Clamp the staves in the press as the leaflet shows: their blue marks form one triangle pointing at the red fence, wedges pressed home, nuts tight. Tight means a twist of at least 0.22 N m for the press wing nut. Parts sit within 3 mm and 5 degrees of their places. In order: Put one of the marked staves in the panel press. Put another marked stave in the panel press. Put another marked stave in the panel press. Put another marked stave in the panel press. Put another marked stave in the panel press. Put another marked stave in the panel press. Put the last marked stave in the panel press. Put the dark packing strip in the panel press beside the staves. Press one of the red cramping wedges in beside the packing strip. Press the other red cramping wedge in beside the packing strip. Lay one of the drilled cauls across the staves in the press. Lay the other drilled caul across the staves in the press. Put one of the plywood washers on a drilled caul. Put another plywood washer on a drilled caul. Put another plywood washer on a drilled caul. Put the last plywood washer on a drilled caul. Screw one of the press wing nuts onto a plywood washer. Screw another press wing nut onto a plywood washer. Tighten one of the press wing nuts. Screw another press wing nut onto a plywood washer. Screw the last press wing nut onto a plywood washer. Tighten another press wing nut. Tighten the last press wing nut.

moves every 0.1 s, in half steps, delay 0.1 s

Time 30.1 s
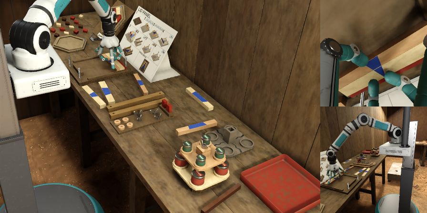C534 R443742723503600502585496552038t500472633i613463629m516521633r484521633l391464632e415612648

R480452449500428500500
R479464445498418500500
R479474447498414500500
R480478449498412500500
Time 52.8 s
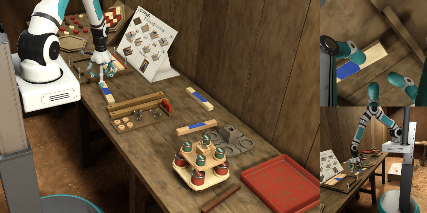C534 R439739665501600502592499540046t500469632i613464629m518525632r482525633l387463629e422589616

R510496416498506500500
R506498448
R502498477
hold
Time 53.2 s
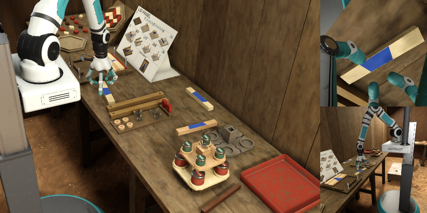C534 R441738650500600501593500536046t500469632i613464629m518525632r482525633l387463629e425583609

hold
hold
R511516502
R519534504
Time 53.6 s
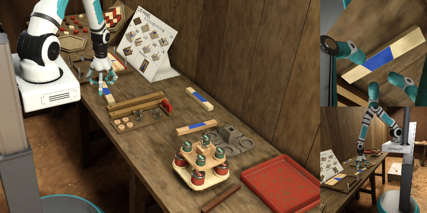C534 R441739650500600501593500536046t500469632i613464629m518525632r482525633l387463629e425583609

R522548506
R520550506
R513544504
R506530499
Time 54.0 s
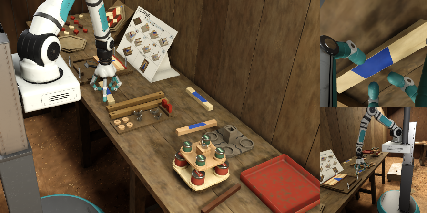C534 R446749652500600500593500536046t500469632i613464629m518525632r482525633l387463629e429591614

R502514498
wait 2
Rt500501500m499499500r501499500
Rt500504500m497496500r503496500
hold
